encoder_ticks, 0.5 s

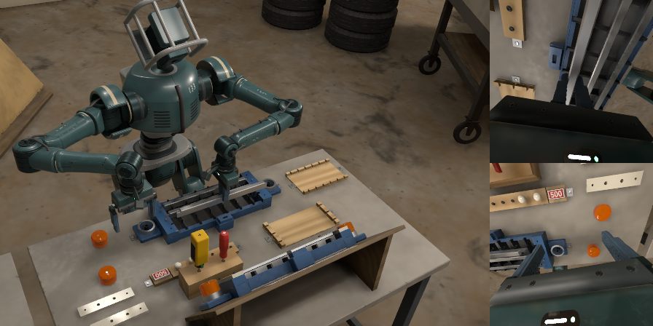R joints 100 70 -91 114 -83 95 -135, 401 -316 202, 0 1 -100, 0 -100 -1, 110. L joints 86 22 -92 110 85 -88 -8, 376 31 112, 0 1 -100, -99 10 0, 15. Torso joints 440. Base. Camera 1432 -777 1296, -60 51 -61, 60 80 7
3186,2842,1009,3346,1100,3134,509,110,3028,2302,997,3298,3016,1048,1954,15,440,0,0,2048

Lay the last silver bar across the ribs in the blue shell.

3186,2843,1009,3346,1100,3134,509,110,3003,2275,979,3303,2986,1063,1989,0,440,0,0,2048
